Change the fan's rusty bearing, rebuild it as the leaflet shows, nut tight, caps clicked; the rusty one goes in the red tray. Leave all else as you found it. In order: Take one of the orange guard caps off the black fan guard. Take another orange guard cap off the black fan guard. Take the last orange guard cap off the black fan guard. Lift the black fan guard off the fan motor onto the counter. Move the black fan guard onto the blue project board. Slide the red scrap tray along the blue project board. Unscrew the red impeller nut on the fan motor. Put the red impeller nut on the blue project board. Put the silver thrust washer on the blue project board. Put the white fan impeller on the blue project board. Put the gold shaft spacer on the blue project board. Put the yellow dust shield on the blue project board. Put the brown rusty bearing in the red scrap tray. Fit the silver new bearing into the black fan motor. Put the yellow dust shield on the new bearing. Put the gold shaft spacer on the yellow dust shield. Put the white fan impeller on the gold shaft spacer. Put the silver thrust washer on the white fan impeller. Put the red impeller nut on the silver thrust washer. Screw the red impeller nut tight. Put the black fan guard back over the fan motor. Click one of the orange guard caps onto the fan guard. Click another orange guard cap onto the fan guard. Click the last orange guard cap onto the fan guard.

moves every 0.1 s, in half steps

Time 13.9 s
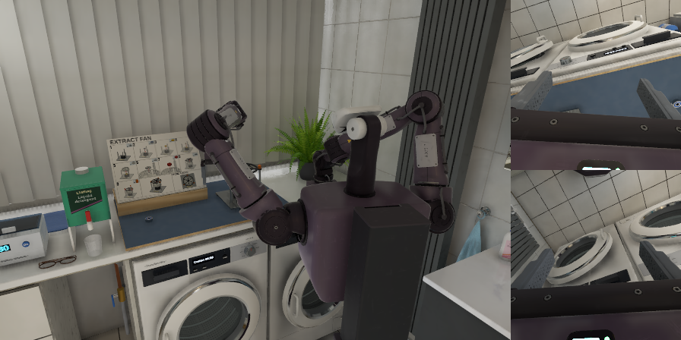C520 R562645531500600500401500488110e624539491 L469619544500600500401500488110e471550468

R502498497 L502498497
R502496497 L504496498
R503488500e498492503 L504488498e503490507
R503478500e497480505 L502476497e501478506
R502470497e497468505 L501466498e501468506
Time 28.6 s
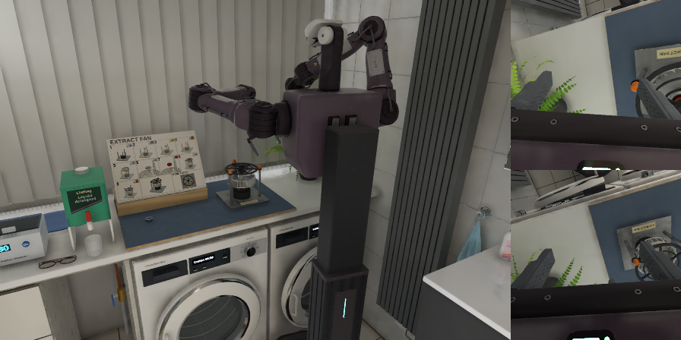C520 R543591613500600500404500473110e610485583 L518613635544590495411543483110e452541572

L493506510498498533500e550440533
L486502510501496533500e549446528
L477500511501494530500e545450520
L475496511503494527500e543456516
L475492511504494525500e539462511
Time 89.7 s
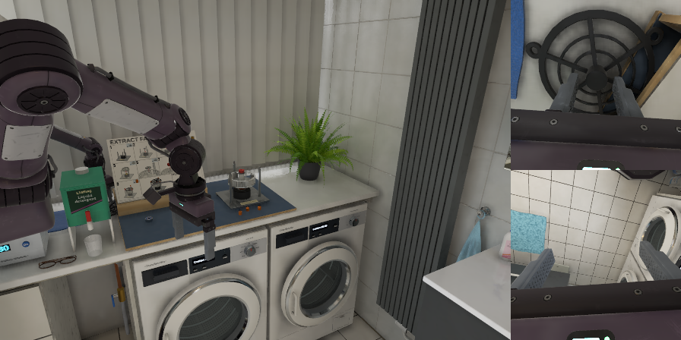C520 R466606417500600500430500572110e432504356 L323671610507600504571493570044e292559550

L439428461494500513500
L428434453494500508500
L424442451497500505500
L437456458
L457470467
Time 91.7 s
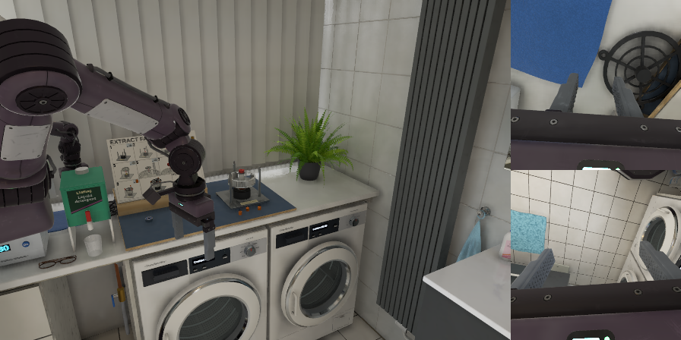C520 R466606417500600500430500572110e433504357 L302653597501600500571499570044e269556537

L502512504506506495500
L503516510509510491500
L502520511510514490500
L501522516514518488500
L502522518516520487500
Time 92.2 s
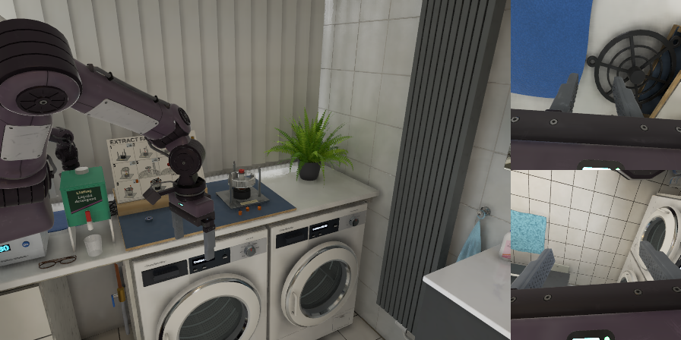C520 R466606417500600500430500572110e433504357 L303659601511599509579486560044e268557535

L499520519519524487500
L498516520523526485500e484490488
L496512519526530484500e486486485
L493504520529534486500e486484485
L492496519534536487500e486484482
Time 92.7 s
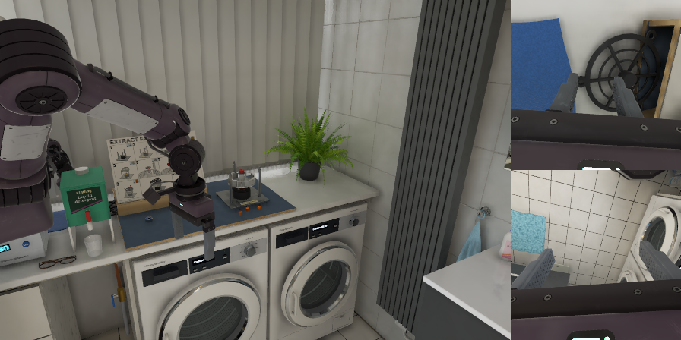C520 R466606417500600500430500572110e433504357 L302663608529592526589464529044e264554531

L488488516535538488500e487482484
L488476514539540491500e489478485
L487466508539542493500e490472486
L489458502541544495500e494474491
L491452496542544496500e494476491
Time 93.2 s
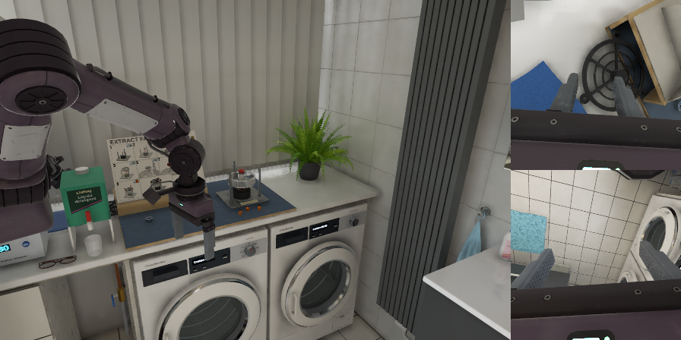C520 R466606417500600500430500572110e433504357 L299655611549577542587457477044e261548527

L493446490543544499500e497472490
L493440485542544500500e499470492
L495440479540542502500e502470494
L496440475539540501500e502474494
L501444471536538501500e504478498
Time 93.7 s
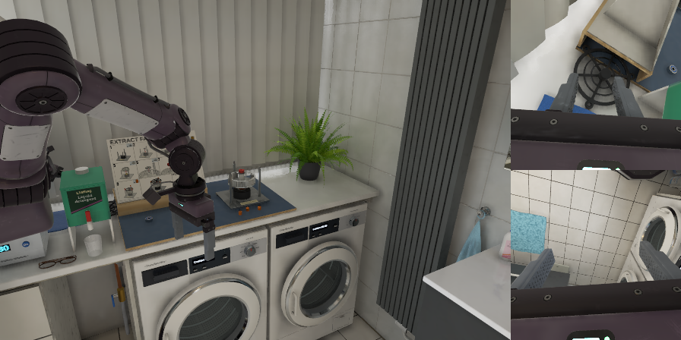C520 R466606417500600500430500572110e433504357 L297640606566560545569476432044e260539525

L503446472533534502500e506478499
L503452472529532501500e507482500
L503456472526526501500e506484502
L503464475520522502500e506486502
L502472480514518500500e506490502
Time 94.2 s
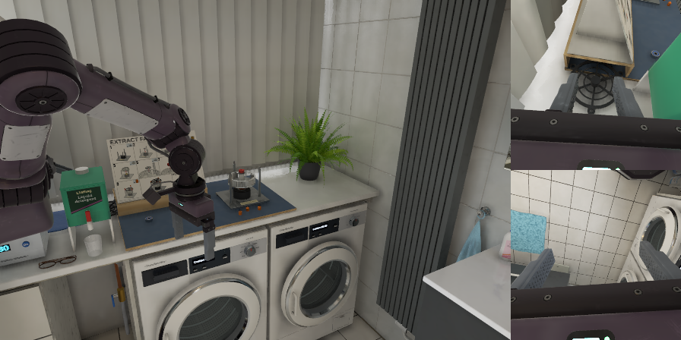C520 R466606417500600500430500572110e433504357 L298628599576552540549497413044e262533524

L502480484510512500500
L500490490507506500500
hold
hold
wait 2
L501498498
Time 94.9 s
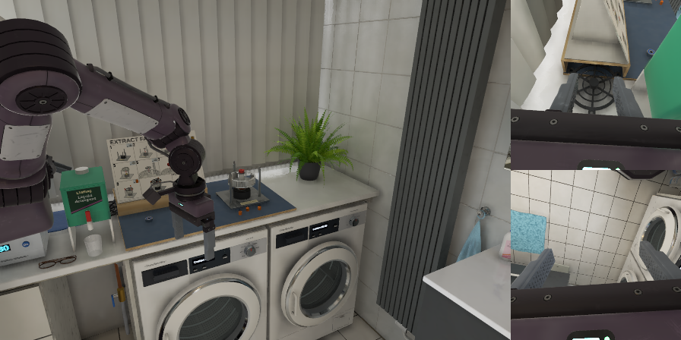C520 R466606417500600500430500572110e433504357 L298627598577550539545500411044e262533524

hold
hold
hold
R500504497 L500500497
R500512497e502512501 L501510496e502512501
R501524496e499526502 L501522496e502526501
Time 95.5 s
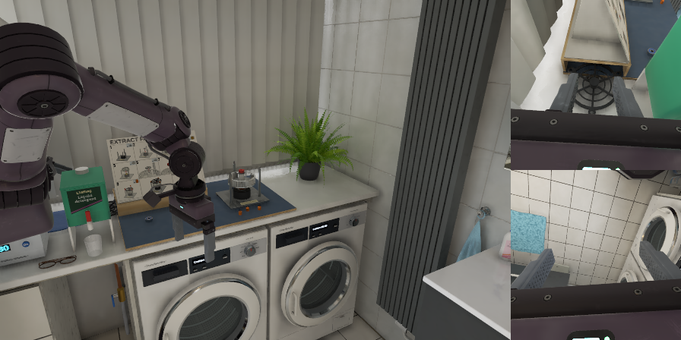C520 R466609417500600500430500572110e433505357 L298629598577550539545500411044e262534525

R501534496e499536502 L501532498e502536501
R500542497e503542502 L498540499e500544503
R500552497e508546503 L500552497e501552506
R498552496e506544502 L501550496e499550504
R498540496e502540501 L501538496e500540500
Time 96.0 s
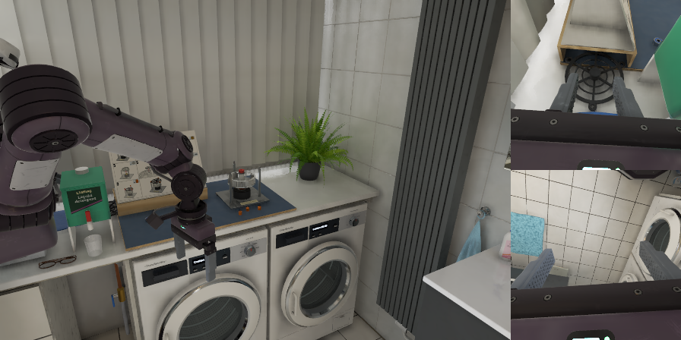C520 R466621417500600500430500572110e434516357 L298642598577550539545500411044e262546525

R501536496e499538502 L500534497e500538500
R501538496e499540502 L500536497e500540500
R500544497e502542501 L500542497e500544503
R500540497e502540501 L500538497e500542500
R500538497e500538500 L500536497e500540500
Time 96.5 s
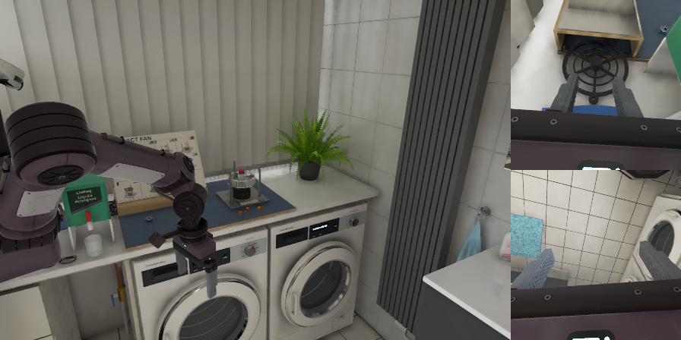C520 R466633417500600500430500572110e434528357 L298653598577550539545500411044e262557525

R500536497e499538502 L500536497e500540500
R498540496e502540501 L500540497e500542500
R500540497e502540501 L500538497e500542500
R500540497e502540501 L500538497e502542501
R500540497e502540501 L500538497e502540501
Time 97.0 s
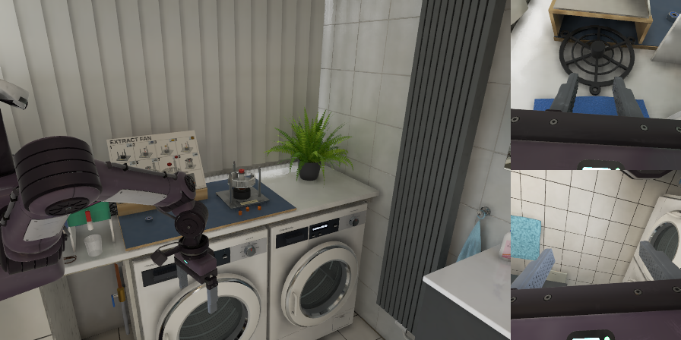C520 R466644417500600500430500572110e434539357 L298664598577550539545500411044e262569525

R500536497e500538500 L500534497e500538500
R501528496e496534499 L500526497e499532494
R501516496e494524501 L500516497e499522494
hold
hold
